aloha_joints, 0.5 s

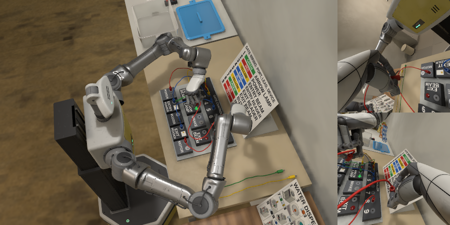R joints 74 61 -39 106 108 -71 6, 616 -121 1083, -14 22 -97, 48 87 12, 1, tips 18 39 122, 19 63 123, 7 49 68, -11 47 60. L joints 77 48 -36 113 131 -74 -62, 488 -6 1090, 11 -45 -89, 77 60 -21, 0, tips 18 -39 121, 20 -63 123, 7 -49 68, -11 -46 60. Torso joints 605. Base. Camera 319 -890 2399, 2 56 -83, 97 -22 -13
[1.344, 0.838, -0.631, 1.970, 2.286, -1.295, -1.073, 0.00, 0.018, -0.039, 0.121, 0.020, -0.063, 0.123, 0.007, -0.049, 0.068, -0.011, -0.046, 0.060, 1.287, 1.056, -0.680, 1.855, 1.891, -1.245, 0.110, 0.01, 0.018, 0.039, 0.122, 0.019, 0.063, 0.123, 0.007, 0.049, 0.068, -0.011, 0.047, 0.060, 0.605, 0.000, 0.000, 0.000]

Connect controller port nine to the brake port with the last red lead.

[1.032, 0.927, -0.496, 2.033, 2.256, -1.370, -1.576, 0.00, 0.021, -0.060, 0.112, 0.023, -0.042, 0.110, 0.007, -0.048, 0.068, -0.011, -0.046, 0.060, 1.123, 1.002, -0.734, 1.883, 1.904, -1.124, 0.270, 0.00, 0.020, 0.055, 0.115, 0.021, 0.048, 0.115, 0.007, 0.049, 0.067, -0.011, 0.046, 0.060, 0.607, 0.000, 0.000, 0.000]
